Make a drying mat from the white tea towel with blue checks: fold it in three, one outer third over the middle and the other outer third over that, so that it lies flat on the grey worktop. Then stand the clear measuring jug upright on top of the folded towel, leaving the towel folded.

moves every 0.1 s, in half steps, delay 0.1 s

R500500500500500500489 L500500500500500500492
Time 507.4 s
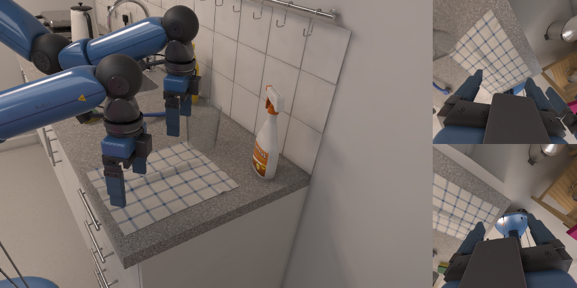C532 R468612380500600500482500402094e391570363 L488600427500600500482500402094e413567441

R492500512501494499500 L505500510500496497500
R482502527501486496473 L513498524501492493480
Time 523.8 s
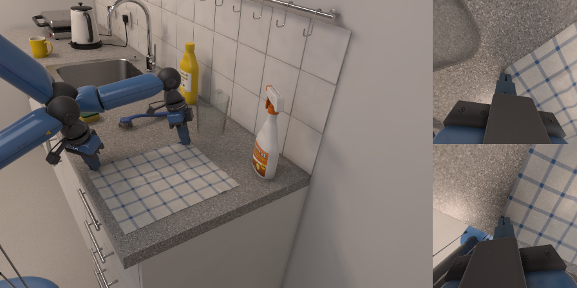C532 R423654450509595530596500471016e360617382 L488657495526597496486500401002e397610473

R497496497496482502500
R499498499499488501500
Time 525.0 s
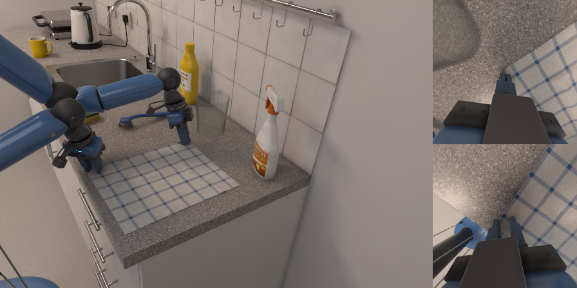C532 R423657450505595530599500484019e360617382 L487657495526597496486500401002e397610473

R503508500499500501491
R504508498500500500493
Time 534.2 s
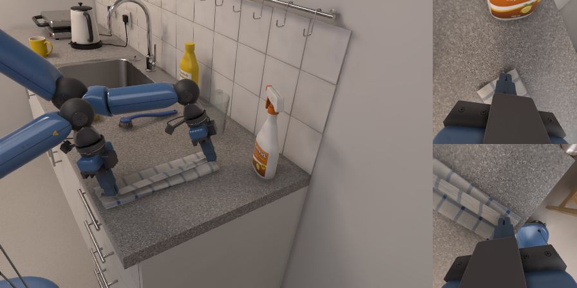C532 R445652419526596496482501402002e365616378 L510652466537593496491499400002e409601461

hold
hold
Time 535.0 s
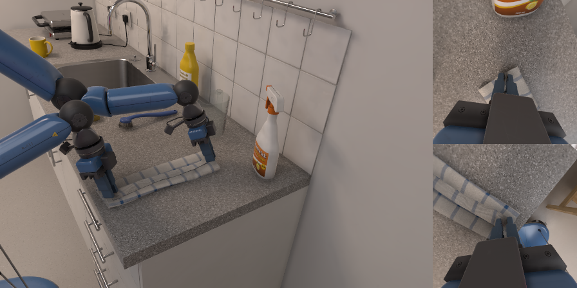C532 R444653420526597496482500402012e365616378 L509653468537593497491500400008e408602461

R478502529 L481502532502500510500
R471500533500500500511 L481502540502500510504
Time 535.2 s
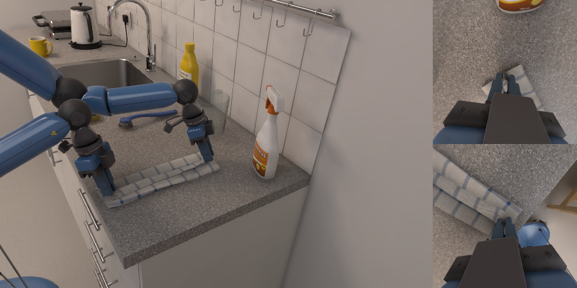C532 R441653423526597496483500401017e363616380 L507653471533594497491500400017e408601463

R461498529 L487500548500500511500
R458492521 L494492550502500510500
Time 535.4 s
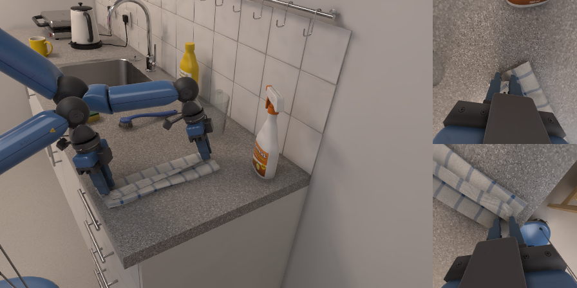C532 R438653427526597496483500402021e361617381 L505654476529596497491500400021e410600466

R472472506 L499466533503494503500
R487454493503500500500 L502438513503488497506
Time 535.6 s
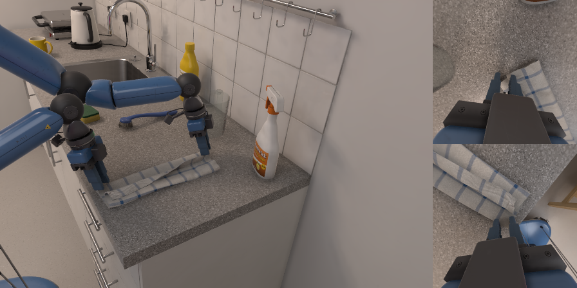C532 R433652429526596496483500402021e359618381 L505652481526596498491500400021e411598467

R495460479506500500500 L502414510504486493500
R493478466506500500500 L503400514508484491506
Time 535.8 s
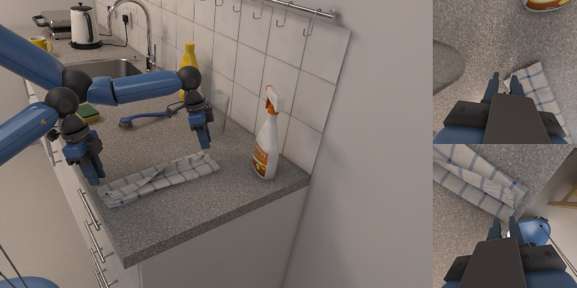C532 R433646428526596497483502402021e359618380 L505644482528596500496501400027e411598467

R492488459506498500500 L505394518508482491500
R490490455504498498500 L505394521508482491507
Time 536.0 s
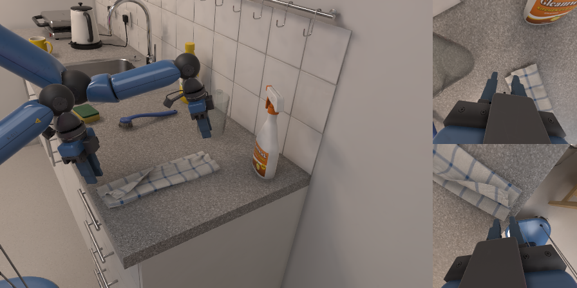C532 R432645423526596500483504402021e358620377 L506633484532595505503505400033e411597467

R489490454504498498500 L504398528508482491500
R489492451507500498500 L505406535508480488500
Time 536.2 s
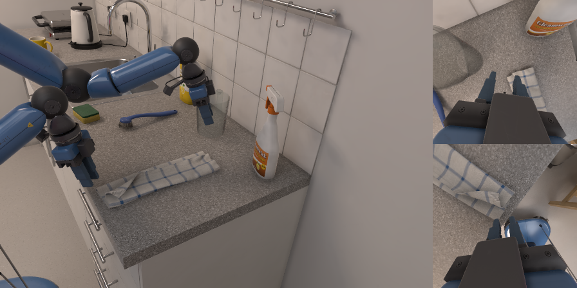C532 R431644418527596501484506402021e356622374 L506621487534593510510507401040e413595467

R488490442507500498500 L510442545505474486500
R487488435507498498500 L511484552502470486500
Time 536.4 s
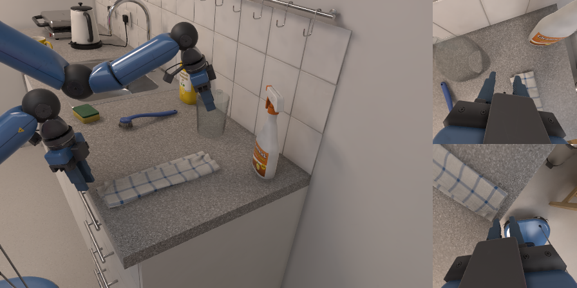C532 R429643413528596504484509402021e354624370 L507612491538591516519509402040e414593468

R487488438510498498500 L512514558502470486500
R488490442510498498500 L512526558502472486500
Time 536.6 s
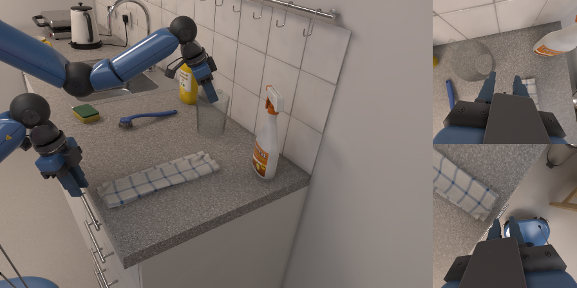C532 R428641405528596508485513402021e351626365 L508611497540589521531509405040e413594470

R492492456 L507526545503478489500
R494496472503500500500 L504516531501486493500
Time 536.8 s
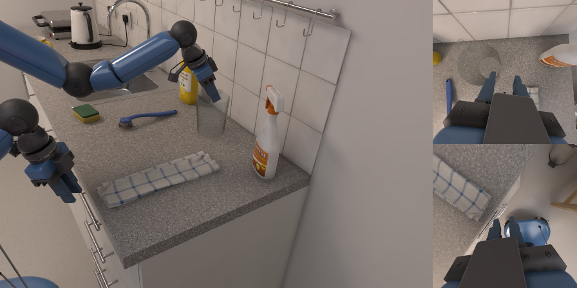C532 R427640399529595511486516402021e349628362 L509615503542587526540508409040e412595471

R497498486 L502508516501494496500
hold
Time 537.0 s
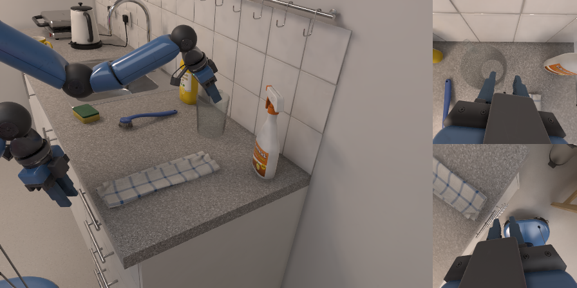C532 R426640397529595512486517403021e349628361 L510616506543586528544507411040e412595472

L500500500500500500500
hold
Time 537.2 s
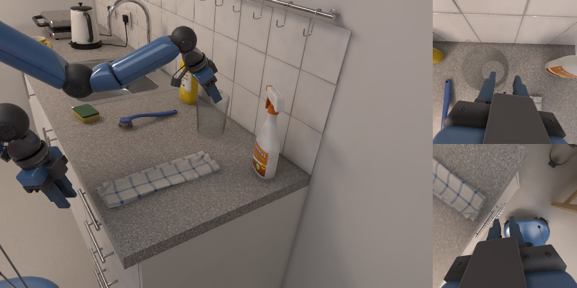C532 R426640397529595512486517403021e349628361 L510616506543585529545507411040e412595472

hold
L507518504
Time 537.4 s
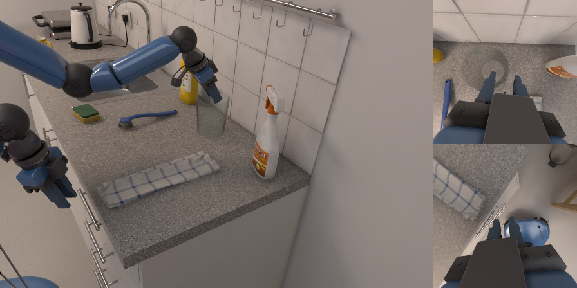C532 R426640397529595512486517402021e349628361 L510616506543586528545507411040e412595472

L516540509500500500497
L523548514
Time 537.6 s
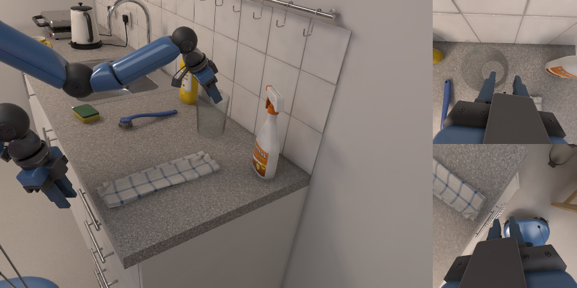C532 R426640397529595512486517402021e349628361 L511618506543586528545507411040e412595472

L524546515
L520538514
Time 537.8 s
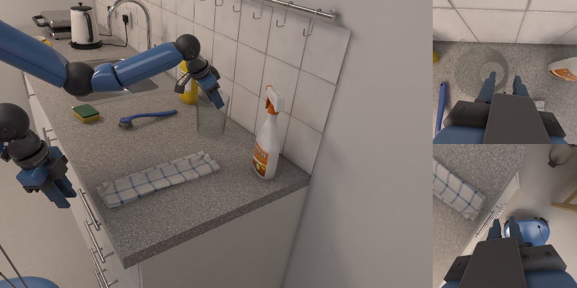C532 R426640397529595512486517402021e349628361 L514625508543586528545507411040e413593473

L513528510
L506514505
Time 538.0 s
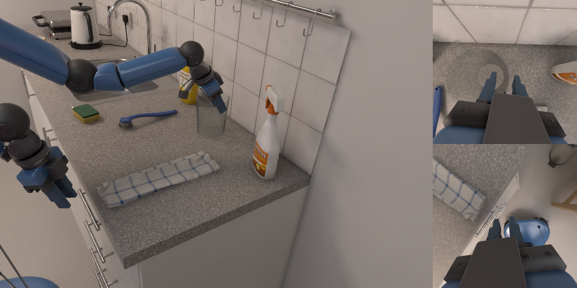C532 R426640397529595512486517402021e349628361 L516629510543586528545507411037e414591473

L501502501
L500498500
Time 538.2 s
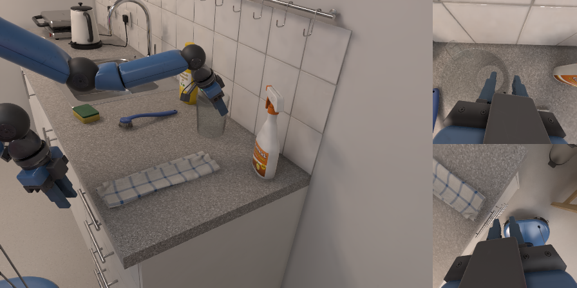C532 R426640397529595512486517402021e349628361 L516630510543586528545507411037e414591473

L500498500499500499463
hold
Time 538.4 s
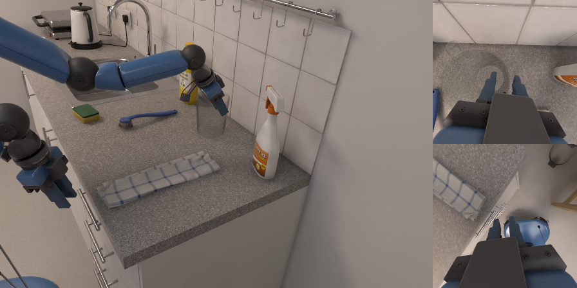C532 R426640397529595512486517402021e349628361 L516630510543586528545507411037e414591474

L500500500500500500500
hold
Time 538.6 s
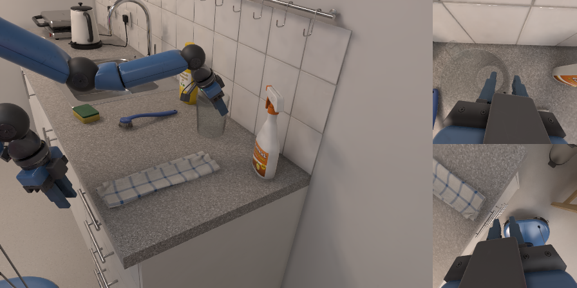C532 R426640397529595512486517402021e349628361 L516630510544586528545506411037e414591474

hold
hold
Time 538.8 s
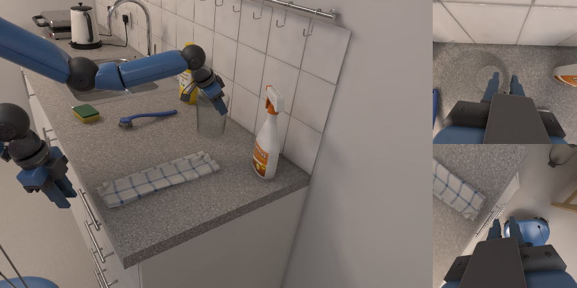C532 R426640397529595512486517402021e349628361 L517630510544586528545506411013e414591474

hold
hold
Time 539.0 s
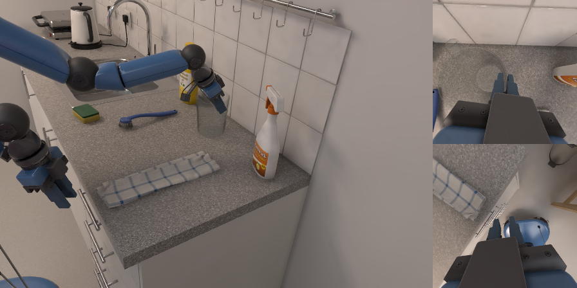C532 R426640397529595512486517402021e349628361 L517630510544585529545507411009e414591473

hold
hold
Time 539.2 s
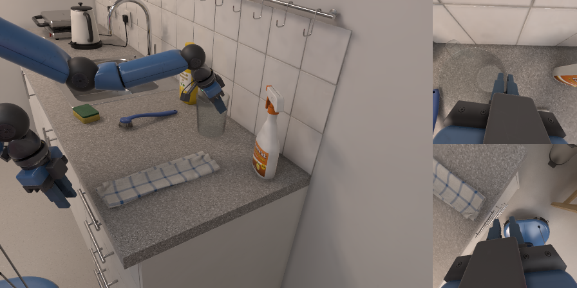C532 R426640397529595512486517402021e349628361 L517630510544585529545507411009e414591473

L492478485
L482454467
